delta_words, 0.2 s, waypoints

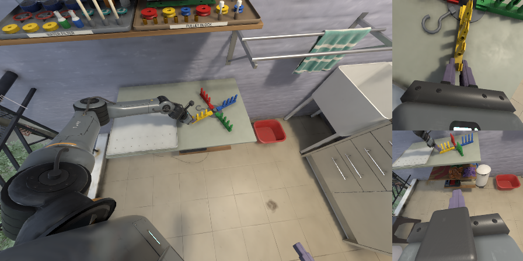R 348 575 -154, -27 43 86, 95 0 30, 0. L -22 764 476, 45 85 28, 52 1 -85, 16. Base. Camera 804, 0 89 45, 100 0 0

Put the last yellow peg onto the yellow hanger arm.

R up 1 near 1 L left 1 down 1 tipaway 0 open 12 B500500500
